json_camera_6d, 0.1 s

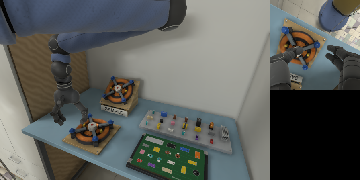R -308 148 754, -1 89 45, -100 -2 1, 74, tips 0 -49 174, 15 47 176, -15 47 176. Base. Camera 583, 1 -90 -44
{"arm": {"position": [-0.308, 0.148, 0.754], "rotation": [-0.015, 0.450, -0.893, -1.000, -0.019, 0.007], "gripper": 0.074, "thumb": [0.000, -0.049, 0.174], "index": [0.015, 0.047, 0.176], "middle": [-0.015, 0.047, 0.176]}, "base": [0.000, 0.000, 0.000]}

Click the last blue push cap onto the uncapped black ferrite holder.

{"arm": {"position": [-0.284, 0.113, 0.747], "rotation": [-0.015, 0.442, -0.897, -1.000, -0.019, 0.008], "gripper": 0.079, "thumb": [0.000, -0.052, 0.176], "index": [0.015, 0.051, 0.178], "middle": [-0.015, 0.050, 0.178]}, "base": [0.000, 0.000, 0.000]}
